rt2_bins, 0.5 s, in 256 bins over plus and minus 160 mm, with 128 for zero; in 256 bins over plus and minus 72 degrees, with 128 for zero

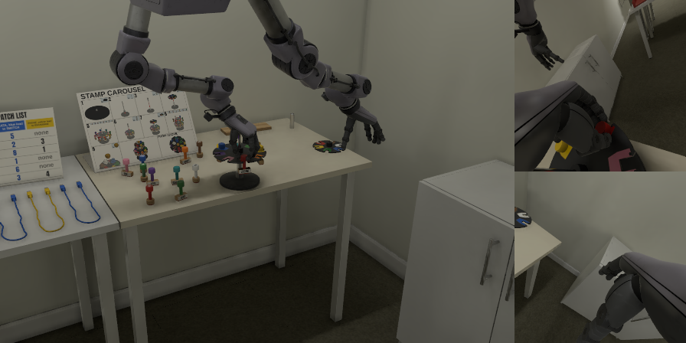R 604 17 991, 0 0 -100, 100 0 0, 96, tips 15 -12 123, 26 105 124, 5 106 125, -16 106 122, -40 102 103. L 288 215 932, 2 -1 -100, -67 74 -2, 20, tips 14 -28 124, 22 -62 126, 5 -64 126, -12 -41 60, -27 -39 55. Base. Camera -496 -1236 1608, 46 79 -41, 87 -50 1

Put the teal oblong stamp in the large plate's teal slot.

0 128 128 128 128 128 128 0 128 128 128 128 128 128 128 128 128 128 128 128 128 128 128 128 128 128 128 128 128 162 128 133 128 129 121 128 128 123 128 128 129 131 128 129 131 128 128 128
